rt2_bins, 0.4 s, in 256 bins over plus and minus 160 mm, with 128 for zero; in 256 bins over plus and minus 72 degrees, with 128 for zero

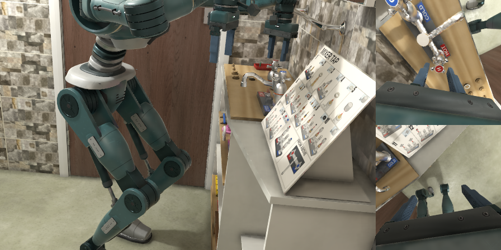R 397 -125 969, 0 0 -100, 0 -100 0, 110. L 484 230 914, 0 0 -100, -92 38 0, 44. Base. Camera 751 -1168 1204, -36 85 -38, 91 41 7

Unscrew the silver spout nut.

0 128 128 128 128 128 128 0 136 107 134 128 128 156 154 128 128 128
